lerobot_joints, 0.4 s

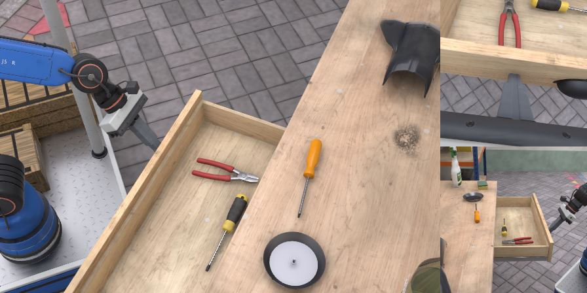R joints -81 -17 133 -35 37 59, 440 379 50, 42 44 -79, 71 -71 -1, 0. Camera 1285 255 1191, -56 19 -80, 35 94 -2
{"j1.pos": -80.8, "j2.pos": -17.0, "j3.pos": 132.8, "j4.pos": -35.0, "j5.pos": 37.4, "j6.pos": 59.1, "grip.pos": 0}

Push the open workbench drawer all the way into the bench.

{"j1.pos": -76.3, "j2.pos": -11.3, "j3.pos": 131.2, "j4.pos": -48.3, "j5.pos": 28.5, "j6.pos": 68.3, "grip.pos": 0}
